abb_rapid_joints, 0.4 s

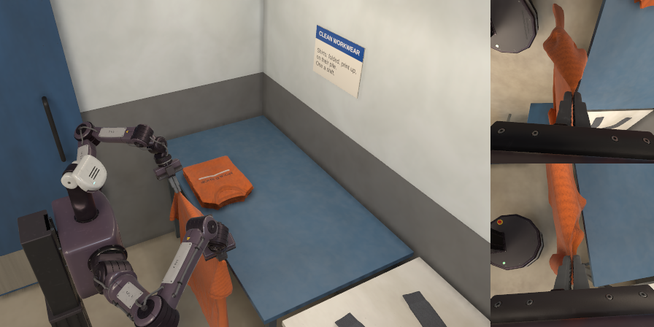R joints 154 70 -128 119 -73 37 58, 429 -230 1093, 17 42 -89, 98 -8 15, 3. L joints 145 66 -117 122 -70 35 66, 428 186 1093, 17 -42 -89, 99 6 16, 3. Torso joints 673. Base. Camera 41 -1199 2237, 37 72 -58, 88 -47 -1
T_ROB_R: MoveAbsJ [154.0,70.0,-128.0,119.4,-72.6,36.8,58.3], vmax, fine, tool0;
T_ROB_R: g_MoveTo 3.2;
T_ROB_L: MoveAbsJ [144.6,66.5,-117.4,121.8,-69.6,34.9,65.8], vmax, fine, tool0;
T_ROB_L: g_MoveTo 2.5;
Set_torso [673.1];
Set_base [0.0,0.0,0.0];

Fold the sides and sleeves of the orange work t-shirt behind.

T_ROB_R: MoveAbsJ [154.1,70.0,-128.0,119.4,-72.6,36.8,58.3], vmax, fine, tool0;
T_ROB_R: g_MoveTo 0.7;
T_ROB_L: MoveAbsJ [144.6,66.5,-117.4,121.8,-69.7,34.9,65.8], vmax, fine, tool0;
T_ROB_L: g_MoveTo 3.8;
Set_base [0.2,0.0,0.0];
